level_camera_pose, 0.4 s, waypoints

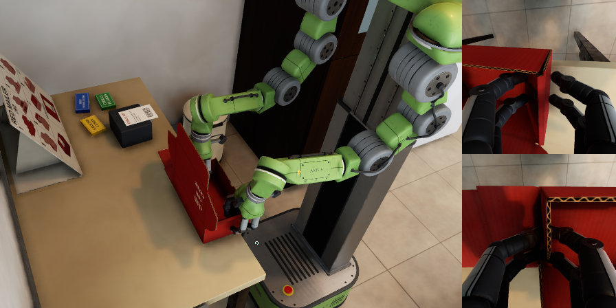R -5 1034 950, -6 100 -7, 47 -3 -88, 0, tips 18 2 142, 18 15 144, -18 7 142, -18 -7 142. L 123 1006 759, -23 96 15, 40 24 -89, 30, tips 19 23 147, 18 -23 147, -18 -23 146, -18 23 147. Base. Camera 1062, 8 70 71, 99 -11 0
R499759488494600493547497412000t500500500i500500500m500500500r500500500 L531752440477596515540524411030t500500500i500500500m500500500r500500500 B500500500

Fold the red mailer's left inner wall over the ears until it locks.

R500761488495600494548497412000t502512493i500483494m500489495r500511496 L531752439477596515540524411025t500494500m500504501r500495500
